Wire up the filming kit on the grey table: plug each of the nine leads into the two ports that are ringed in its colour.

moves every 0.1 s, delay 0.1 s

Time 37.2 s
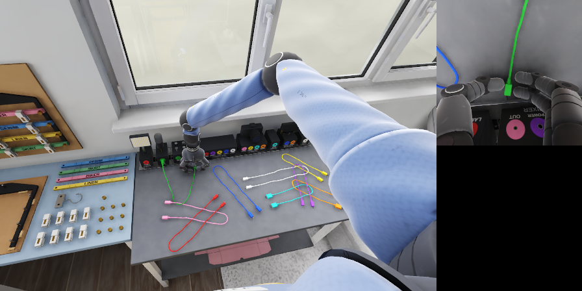C548 R473739418500600500400500497017t500480658i515519660m485519660e561582391 E484549

Rt500503500
Rt500503500i500496500m500496500
R502503500t500499500i500496500m500500501
Ri500496500
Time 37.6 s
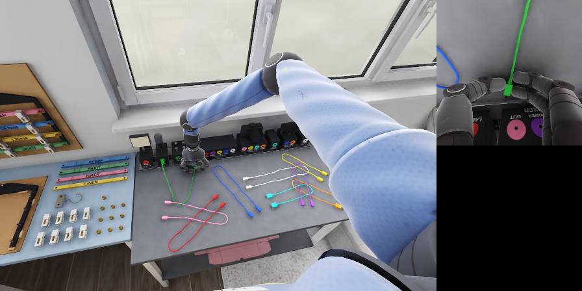C548 R473739418500600500400500497010t500483658i515514659m485515660e561582391 E484549

Ri500496500
Ri500496500
Ri500496501
Ri500496500
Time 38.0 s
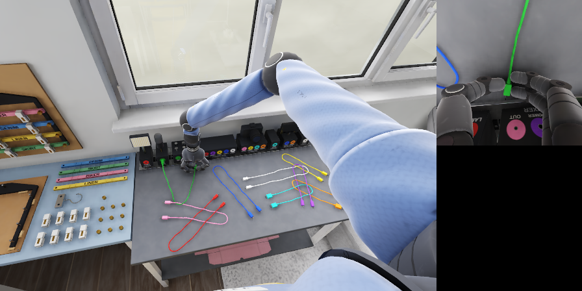C548 R473739418500600500400500497009t500481658i515511660m485514660e561582391 E484549

Ri500495500
Ri500495500
Rt500508497i500495498m500495498
Rt500515493i500490494m500489495
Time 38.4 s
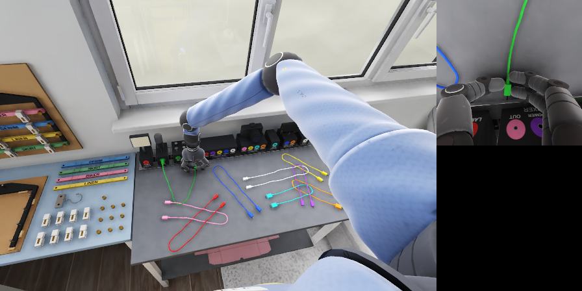C548 R473739418500600500400500497008t500481658i515508660m485514660e561582391 E484549

Rt500520488i500486490m500484491
Rt500519489
Ri500485491
Rm500485492
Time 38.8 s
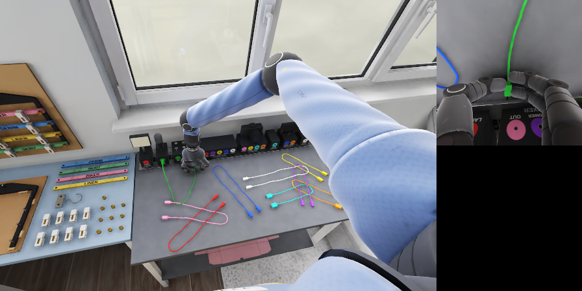C548 R473739418500600500400500497003t500484657i515507659m485513659e561582390 E484549

hold
hold
R503493498
R503482495
R501470492499498501500t500517490i500486491m500485492
